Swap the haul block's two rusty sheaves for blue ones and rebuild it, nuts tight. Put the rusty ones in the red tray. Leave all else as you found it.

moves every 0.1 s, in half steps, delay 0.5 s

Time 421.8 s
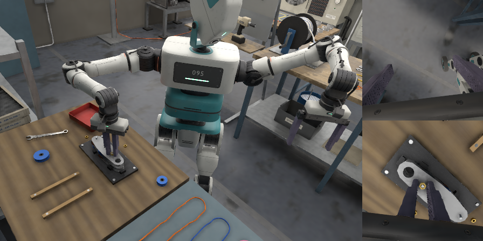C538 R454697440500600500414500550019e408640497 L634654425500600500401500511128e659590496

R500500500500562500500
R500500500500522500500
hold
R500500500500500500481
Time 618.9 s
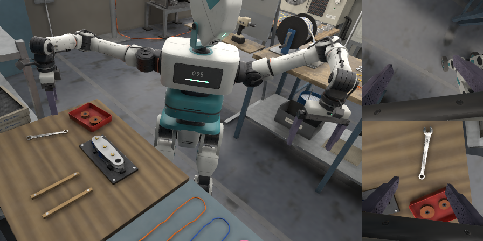C538 R387674482500600500465500594100e403628552 L634654425500600500401500511128e658590496

hold
hold
hold
hold
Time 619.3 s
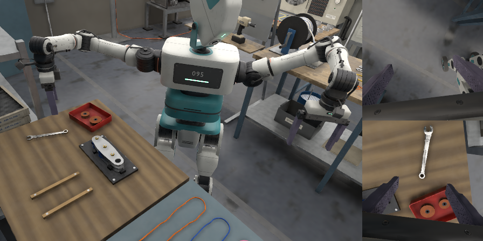C538 R387674482500600500465500594100e403628552 L634654425500600500401500511128e658590496

hold
hold
hold
hold
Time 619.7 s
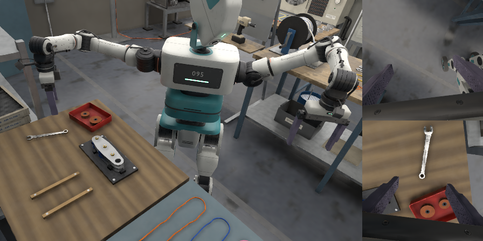C538 R387674482500600500465500594100e403628552 L634654425500600500401500511128e658590496

hold
hold
hold
hold
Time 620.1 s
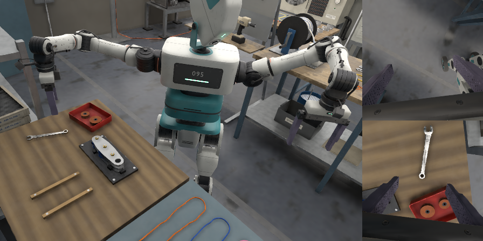C538 R387674482500600500465500594100e403628552 L634654425500600500401500511128e658590496

done
